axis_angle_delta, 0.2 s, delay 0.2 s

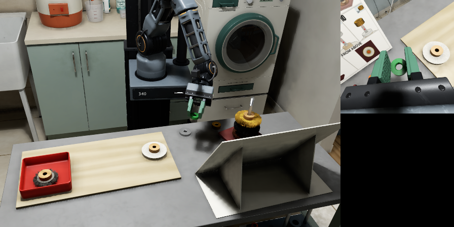R 557 116 169, 84 -34 -42, -37 -93 1, 29. Camera 1489 -114 814, -82 12 -57, 12 99 4

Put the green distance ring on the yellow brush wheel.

position: -1.3 8.9 4.2; rotation: 0.00 0.02 1.00 10.1; gripper: 0.0
